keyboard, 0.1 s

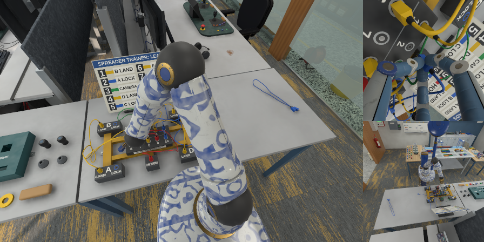R -220 682 431, -25 76 60, -29 -65 70, 6, tips 0 -8 144, 11 5 146, -12 5 146. Base. Camera 1585, 0 81 58, 100 0 0

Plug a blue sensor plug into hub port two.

> d1 f4 x6 thumb 0 3 -2 index 2 -2 1 middle -2 -2 1
